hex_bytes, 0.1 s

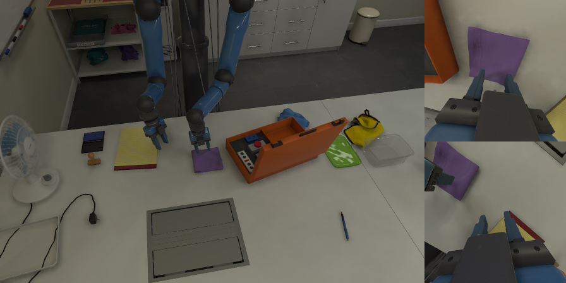R -242 1032 930, 21 97 -15, -58 0 -81, 39. L -51 1103 960, 13 99 2, -98 13 -17, 46. Base. Camera 1182, 0 74 67, 100 0 0

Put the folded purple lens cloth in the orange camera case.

80080080080080080094E8008758518477FD800830800800800
